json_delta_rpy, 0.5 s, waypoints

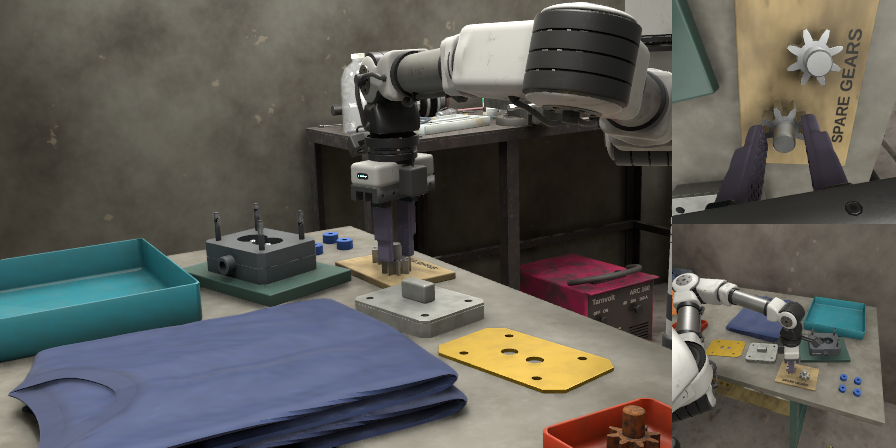R 562 -47 41, 0 0 -100, -76 -65 0, 29. Base. Camera 696 1056 328, -5 -97 -22, -100 6 -6

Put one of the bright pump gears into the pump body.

{"arm": {"position": {"x": 0.1, "y": -0.5, "z": 1.3}, "grip": 0.00}, "base": {"forward": -0.1, "left": 0.2, "turn_left": 0.0}}
